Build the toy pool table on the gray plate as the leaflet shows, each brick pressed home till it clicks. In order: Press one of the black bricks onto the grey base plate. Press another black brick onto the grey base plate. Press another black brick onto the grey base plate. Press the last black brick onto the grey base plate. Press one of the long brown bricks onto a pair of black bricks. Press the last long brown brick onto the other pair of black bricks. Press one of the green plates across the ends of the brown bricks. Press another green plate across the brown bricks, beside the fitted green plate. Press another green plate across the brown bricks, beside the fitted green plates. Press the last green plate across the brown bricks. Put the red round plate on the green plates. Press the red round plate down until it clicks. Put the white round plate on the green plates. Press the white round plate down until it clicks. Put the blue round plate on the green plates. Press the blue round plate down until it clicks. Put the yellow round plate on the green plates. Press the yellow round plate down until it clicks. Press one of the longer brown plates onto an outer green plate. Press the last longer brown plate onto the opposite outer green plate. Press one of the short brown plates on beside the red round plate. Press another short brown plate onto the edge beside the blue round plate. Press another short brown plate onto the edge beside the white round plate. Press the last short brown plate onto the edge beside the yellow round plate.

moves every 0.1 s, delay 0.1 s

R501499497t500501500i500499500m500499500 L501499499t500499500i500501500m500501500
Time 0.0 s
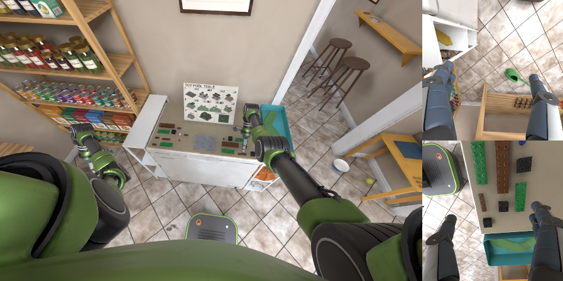C557 R556701377500600500513500599126t500425646i512574647m488574647e559615313 L341695334500600500487500401126t500575645i512426647m488426647e406634291

R508499498500506500500t500509500i500491500m500491500 L508499501500503500500t500491500i500509500m500509500
R520499499501515500500t500512500i500488500m500488500 L519500504500508500500t500488500i500512500m500512500
R527499499502520500500t500511499i500489499m500489499 L537501508500515500500t500489500i500511500m500511500
R528500499503519500500t500510499i500490499m500490499 L554500512500522500500t500489500i500511500m500511500
R521500498503514500500t500511500i500489500m500489500 L568500514500527500500t500489500i500511500m500511500
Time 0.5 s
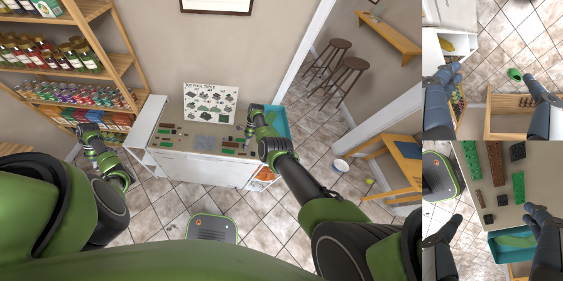C557 R562701377500600501528499596105t500438646i512560647m488560647e562616312 L349695336500600500477500403106t500562646i512439647m488439647e410637290

Rt500512500i500488500m500488500 L575500516500531500500t500489500i500511500m500511500
Rt500512500i500488500m500488500 L562501513500526500500t500489500i500511500m500511500
R501499498501501500500t500512500i500488500m500488500 L537501507t500489500i500511500m500511500
Rt500512500i500488500m500488500 Lt500489500i500511500m500511500
Rt500512500i500488500m500488500 Lt500489500i500511500m500511500
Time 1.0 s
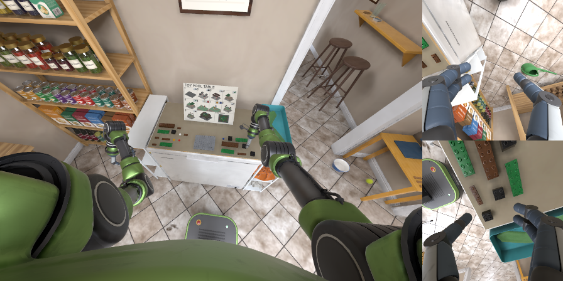C557 R565702377500600503537497593069t500456645i512542647m488542647e564620309 L371696342499600500445499416072t500545646i512456647m488456647e426647284

Rt500503500i500497500m500497500 Lt500489500i500511500m500511500
R500499498t500513498i500490499m500490499 L501499499t500492499i500506499m500506499
Rt500502500i500498500m500498500 Lt500497500i500503500m500503500
Rt500513497i500490498m500490498 Lt500492498i500506499m500506499
Rt500501500i500499500m500499500 L502498498t500484496i500512498m500512498
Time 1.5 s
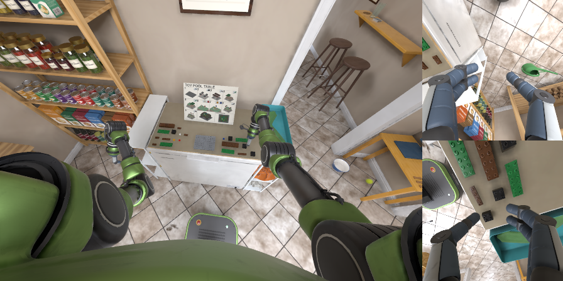C557 R565702377501600503537497593046t500469645i512532646m488532646e565620309 L372696342500600500445500417048t500533646i512467647m488467647e427647283

Rt500498501 L502498498t500501500i500501500m500501500
L502498498
hold
Lt500503501
hold
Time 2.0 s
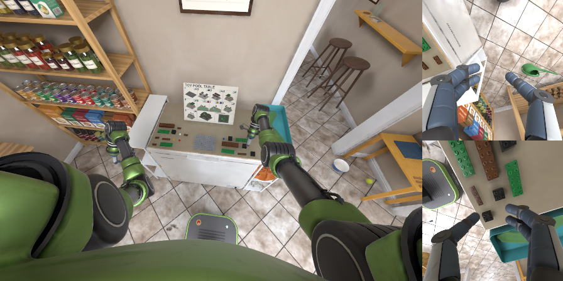C557 R565702377501600503537497593045t500468646i512530646m488530646e565620309 L373696342500600500445500417045t500532645i512470646m488470646e428647283

hold
R498499498500508500500 L510499501500504500500
R495499497500517501500 L521499504500509500500
R494499493500528501500 L535500507501515500500
R496500487500535501500 L547500510501519500500
R503501479501542501500 L557502512500524500500
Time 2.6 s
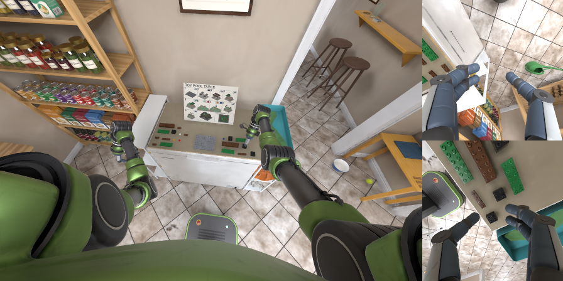C557 R564702376501600503556497583045t500468646i512530646m488530646e565623306 L380696344500600500436500423045t500532646i512470646m488470646e431648281

R510502471501545502500 L564503514500527500500
R521503460501547502500 L567505515500528500500
R529504450500546502500 L569506516500528500500
R537505441500542502500 L569507516500529499500
R541505436500536501500 L568509516501529499500
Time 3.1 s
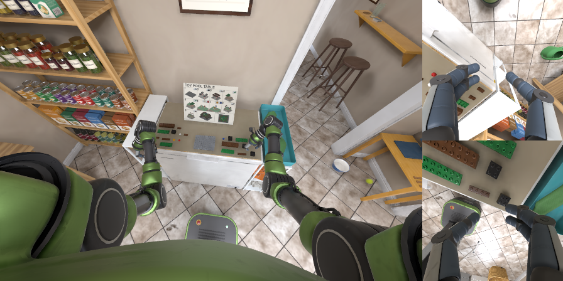C557 R570703362501600503595498532045t500468646i512530646m488530646e568641284 L406698351499600500412499453045t500532646i512470646m488470646e441652276

R543506434500529501500 L567512515501528499500
R544507434500523500500 L566514515501528499500
R543508433500517500500 L565518515500528500500
R542510433500513500500 L563522515500527500500
R539511436500510500500 L557527514501524499500
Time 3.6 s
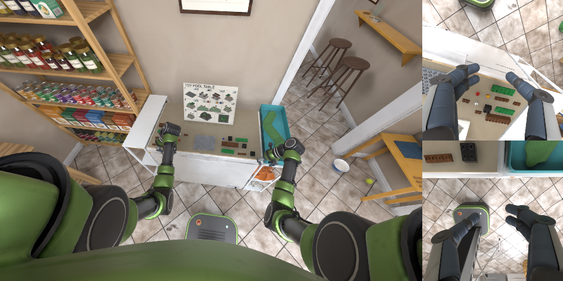C557 R589706335501600503600499495045t500468646i512530646m488530646e568653257 L434704358499600500400499493045t500532646i512470646m488470646e448653273

R536513441500507500500 L548531512501520499500
R529516450 L535533508501515499500
R522518461499502499500 L522532505500509499500
R513514476 L511523502500505499500
hold
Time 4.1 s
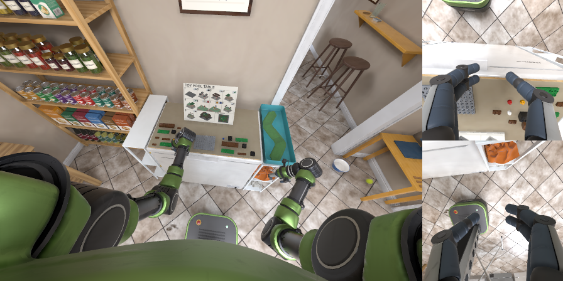C557 R602713314501600504599500486045t500468646i512530646m488530646e564655244 L451717362500600500401500517045t500532646i512470646m488470646e453652275

hold
L499500499501500500500
hold
hold
hold
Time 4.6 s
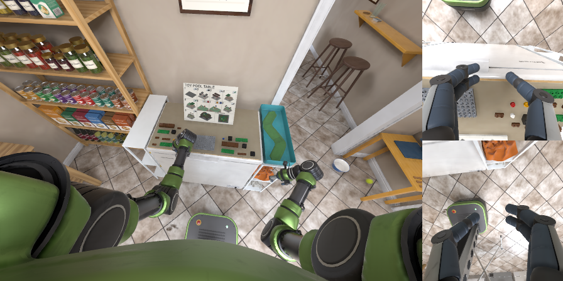C557 R603714312502600503599499486045t500468646i512530646m488530646e563655242 L452719362500600500402500518045t500532646i512470646m488470646e453652275

hold
R499499499 L498500500
L497500500
hold
hold
hold
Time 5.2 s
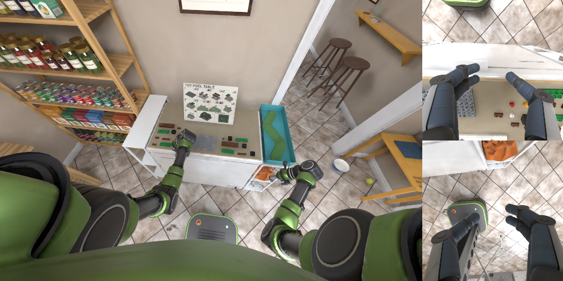C557 R603714312502600503599499486045t500468646i512530646m488530646e563655242 L451719363500600501402500518045t500532646i512470646m488470646e453652275

R500499499
B504503500
B513508500
L499500500 B525514500
B535520501
B543526501
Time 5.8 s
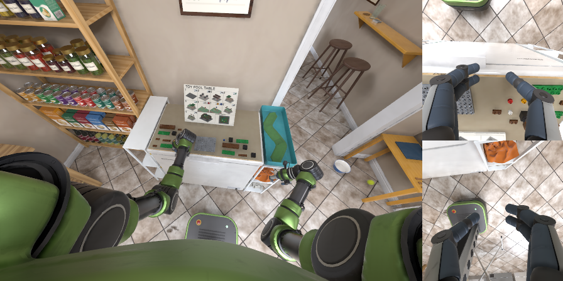C557 R602714314501600504599499486045t500468646i512530646m488530646e562656246 L451718364500600501402500518045t500532646i512470646m488470646e452652278

B548530501
B551531501
B552531501
B551530501
B546528501
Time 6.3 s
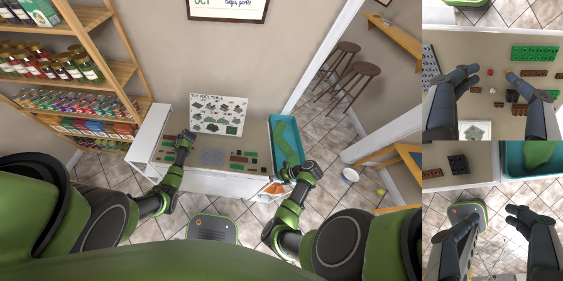C557 R603714312502600503599499486045t500468646i512530646m488530646e564655242 L452719362500600500402500518045t500532646i512470646m488470646e453652274

B540524501
B532519500
B522513500
B511507500
hold
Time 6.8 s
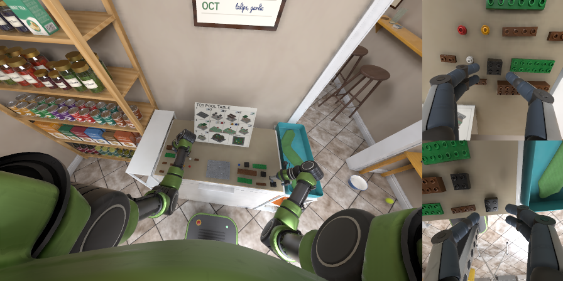C558 R603714311502600502599498486045t500468646i512530646m488530646e564655240 L452719361500600500402500518045t500532646i512470646m488470646e454652272

hold
hold
hold
hold
hold
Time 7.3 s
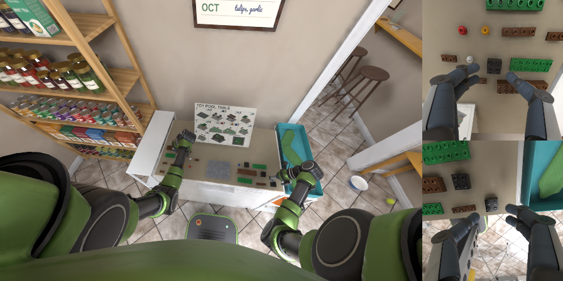C557 R603714313501600503599499486045t500468646i512530646m488530646e563656244 L451718363500600501402500518045t500532646i512470646m488470646e452652276

hold
hold
hold
hold
hold
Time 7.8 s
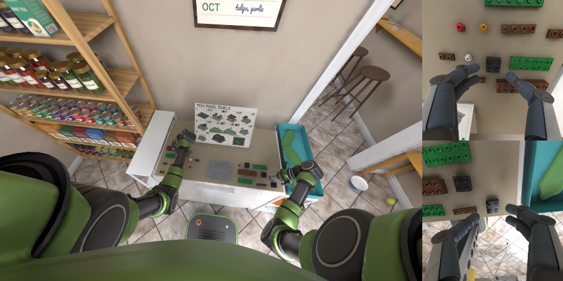C557 R603714312502600503599499486045t500468646i512530646m488530646e563655242 L451719362500600500402500518045t500532646i512470646m488470646e453652274

hold
R499501499
R500507497498500501500
R500514494497500502500
R501518494
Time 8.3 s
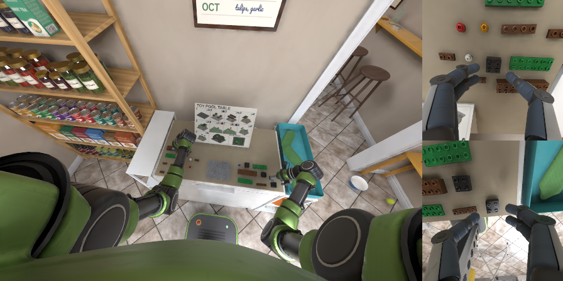C557 R603715312501600502599499486045t500468646i512530646m488530646e563655242 L451719363500600500402500518045t500532646i512470646m488470646e453652275

R500518496
R500518498
R499517499
R499517499
R500516499t500504500i500497501m500497501
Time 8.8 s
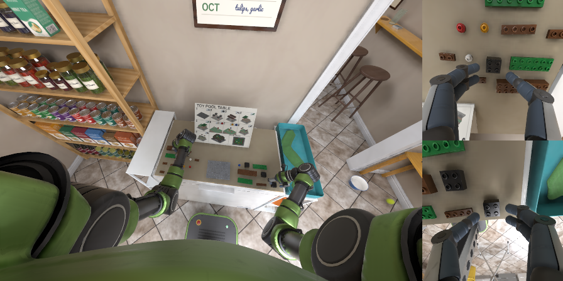C557 R603722311500600500599500486045t500468646i512530646m488530646e564655244 L451719363500600501402500518045t500532646i512470646m488470646e453652275

R500512499t500512500i500489501m500489501
R500508500t500507498i500495499m500495499
Rt500502500i500497500m500497500
Rt500502500i500498500m500498500
Rt500513497i500489498m500489498
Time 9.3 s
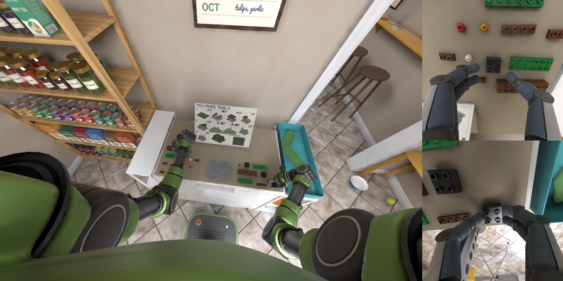C557 R603727311500600500599500486031t500476645i512524646m488524646e565655244 L451719363500600501402500518045t500532646i512470646m488470646e453652275

Rt500523491i500481494m500481494
Rt500526488i500478492m500478492
Rt500523490i500481493m500481493
Rt500521491
Rt500520492
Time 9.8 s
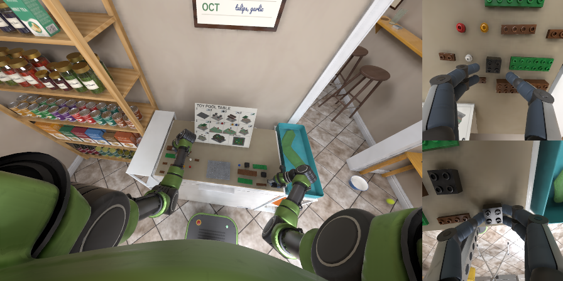C557 R603727311500600500599500486026t500479644i512522647m488522647e565655244 L451719363500600501402500518045t500532646i512470646m488470646e453652275

R496495499t500519493i500482494m500482494
R490487501
R476481504
R458481508
R441485511500499500500t500518493i500483494m500483494
R430488514
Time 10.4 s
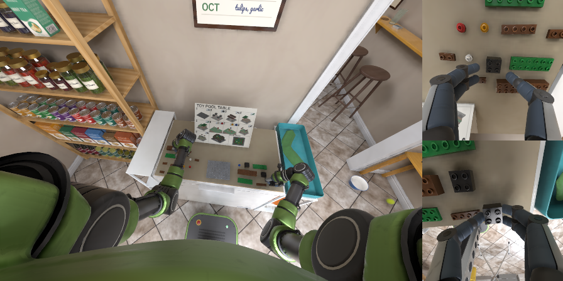C557 R596723312500600500599500486026t500479644i512522647m488522647e562656241 L451719363500600500402500518045t500532646i512470646m488470646e453652275

R424491516
R421494516
R421496517500499501500
R420498516
R422499516501499501500
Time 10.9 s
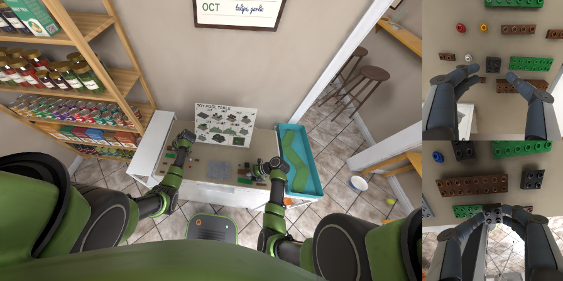C557 R566719319501600499599499487026t500479644i512522647m488522647e558656235 L451719363500600501402500518045t500532646i512470646m488470646e453652275

R423501515501499501500
R430502514
R439503513
R452505510
R465507507
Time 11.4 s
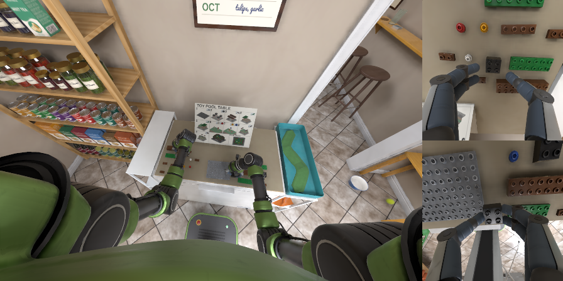C557 R535720326501600500599499489026t500479644i512522647m488522647e558656238 L451719363500600501402500518045t500532646i512470646m488470646e453652275

R478508504
R489508502
R496506500
hold
hold
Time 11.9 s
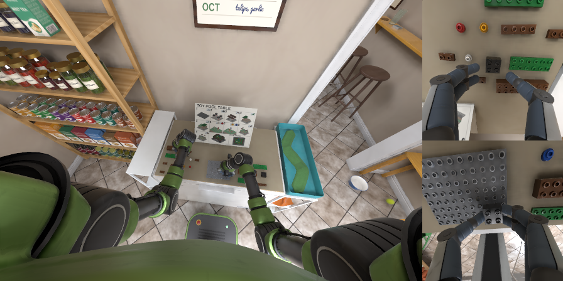C557 R526723328500600500599500489026t500479644i512522647m488522647e557656241 L451719363500600501402500518045t500532646i512470646m488470646e453652275

hold
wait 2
R500501499
R499502499
R499504499
R500505499
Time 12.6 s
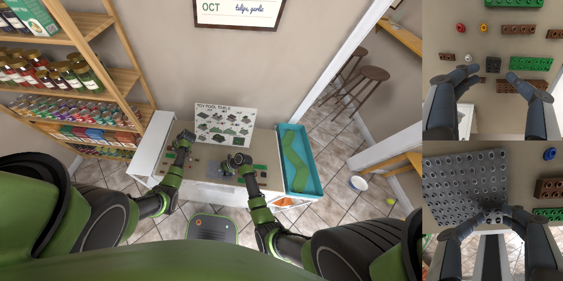C557 R525724328500600500599500489026t500479644i512522647m488522647e557656241 L451719363500600500402500518045t500532646i512470646m488470646e453652275

hold
hold
R500500499
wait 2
R500499499
R499498499
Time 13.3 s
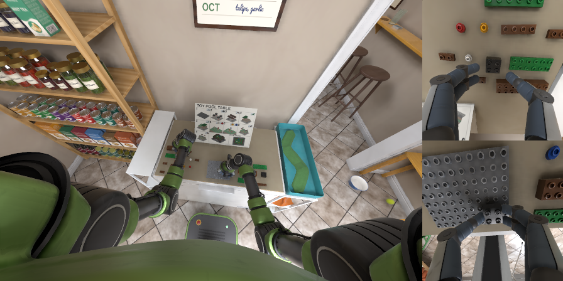C557 R525725328500600500599500489026t500479644i512522647m488522647e557656241 L451719363500600501402500518045t500532646i512470646m488470646e453652275

R499499499
R499501499
R500504499
R500508499
R500511499
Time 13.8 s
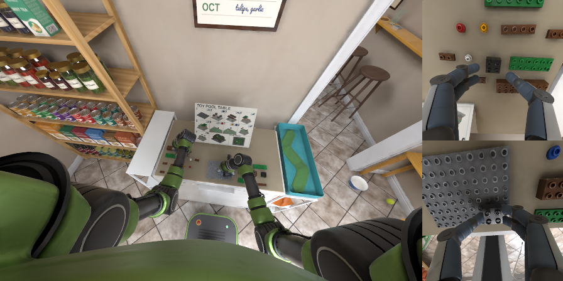C557 R525725328500600500599500489026t500479644i512522646m488522646e557656242 L451719363500600501402500518045t500532646i512470646m488470646e453652275

R500513499
R500511499t500520493i500482494m500482494
Rt500522491i500481494m500481494
Rt500523491
hold
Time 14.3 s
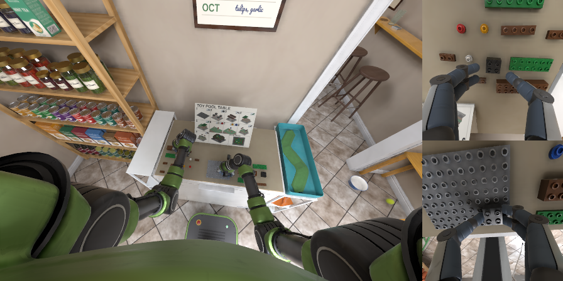C557 R525727329500600501599500489025t500479644i512522646m488522646e557656243 L451719363500600501402500518045t500532646i512470646m488470646e453652276

hold
R501505499t500512496i500490497m500490497 L499505499500499500500
R501500499t500499500i500499500m500499500 L498510498
R501499499t500498500i500501500m500501500 L498514497499499500500
R500498499t500498500i500503500m500503500 L499515498
R500494499t500497500i500504500m500504500 L500514499
